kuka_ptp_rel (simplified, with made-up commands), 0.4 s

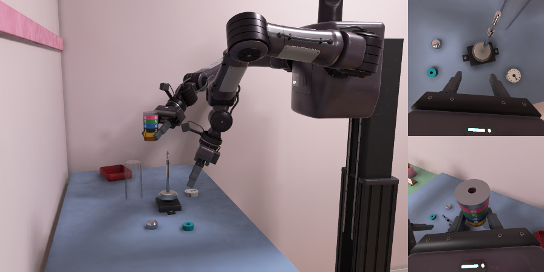R joints 92 58 -110 108 -17 -8 -90, 600 -109 221, 60 55 -58, 68 -74 0, 47. L joints 99 12 -122 105 -55 -23 -9, 476 7 97, 40 -6 -91, -16 -99 0, 66. Torso joints 797. Base. Camera 577 1167 452, -12 -98 -18, -99 12 1

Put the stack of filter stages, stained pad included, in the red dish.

R: PTP_REL {A1 -3.15, A2 1.52, A3 -0.57, A4 -7.94, A5 3.45, A6 1.36, A7 -0.34}
R: GRIP(37.5)
L: PTP_REL {A1 -5.67, A2 -13.26, A3 -4.65, A4 -4.19, A5 7.73, A6 -17.84, A7 -0.64}
L: GRIP(66.3)
